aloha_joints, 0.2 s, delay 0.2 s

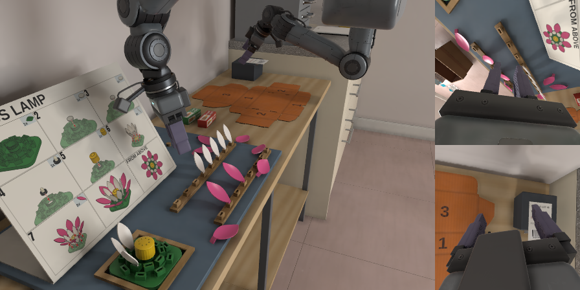R joints -5 3 -1 123 29 -79 -50, 494 -309 133, 60 -11 -79, 27 -90 33, 94. L joints -6 108 -27 110 -64 17 -22, 254 533 146, -22 -13 -97, 77 -63 -9, 28. Torso joints 437. Base. Camera -158 1121 512, 43 -78 -46, -88 -48 0
[-0.102, 1.884, -0.464, 1.919, -1.112, 0.304, -0.382, 0.30, -0.086, 0.050, -0.020, 2.144, 0.506, -1.387, -0.881, 1.00, 0.437, 0.000, 0.000, 0.000]

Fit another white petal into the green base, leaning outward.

[-0.081, 1.700, -0.420, 1.955, -1.151, 0.243, 0.282, 0.30, -0.086, 0.049, -0.020, 2.143, 0.506, -1.387, -0.881, 1.00, 0.437, 0.000, 0.000, 0.000]
